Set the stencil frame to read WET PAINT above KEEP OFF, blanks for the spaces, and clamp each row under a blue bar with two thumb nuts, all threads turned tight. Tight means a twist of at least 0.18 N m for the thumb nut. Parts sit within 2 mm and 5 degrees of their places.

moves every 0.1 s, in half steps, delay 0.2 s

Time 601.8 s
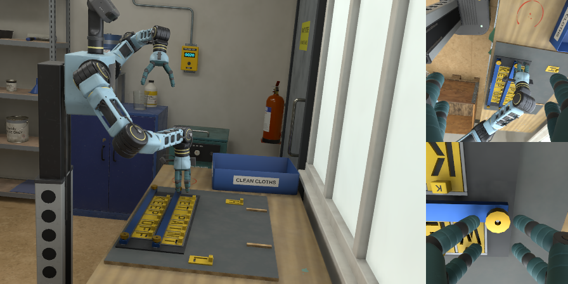C513 R478646675509600502493499600036t519474631i519526631m481525631r481474631e433585609 L440549738503594466600500509112t519566631i519434631m481434631r481566631e394511817

R485498516500350500500
R480498512500350500500
R479498509500350500500
R477498505500350502500
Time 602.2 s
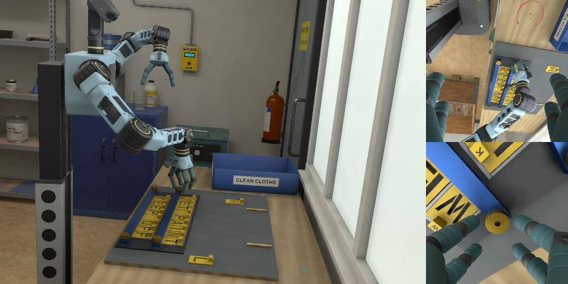C513 R476645679504600507421499561036t519474631i519526631m481525631r481474631e437580608 L440549738503594466600500509112t519566631i519434631m481434631r481566631e394511817

R476500501500350502500
R476502495500352502500
R478502491500354500500
R481502488502366500500e518474500
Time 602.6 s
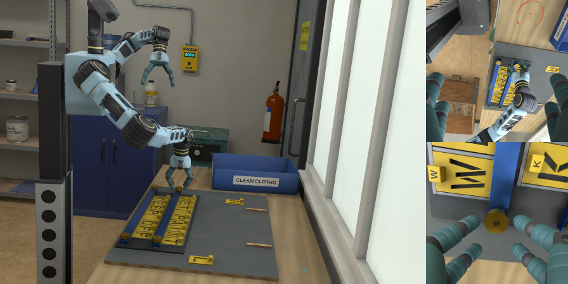C513 R472645679497600508402498482036t519474631i519526631m481525631r481474631e441576607 L440549738503594466600500509112t519566631i519434631m481434631r481566631e394511817

R485502487500386500500
R490502490500422500500
hold
hold
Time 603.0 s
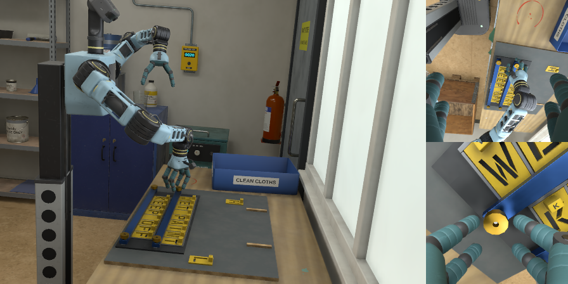C513 R469646678493600504438499422036t519474631i519526631m481525631r481474631e443572607 L440549738503594466600500509112t519566631i519434631m481434631r481566631e394511817

hold
hold
hold
R500500500500506500500t500511500i500490500m500490500r500511500
R500500500500512500500t500506499i500491498m500491498r500509498
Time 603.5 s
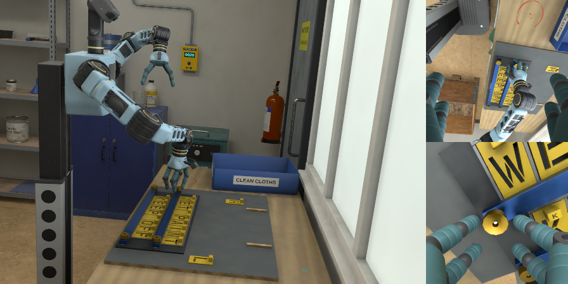C513 R469646677492600503447499415036t519474631i519526631m481525631r481474631e444571608 L440549738503594466600500509112t519566631i519434631m481434631r481566631e394511817

R500500500500514500500t500504500i500496500m500497500r500503500
R498498500500516500500i500496500m500496500r500504500
R500498502500530500500i500501501
R503498505500554500500
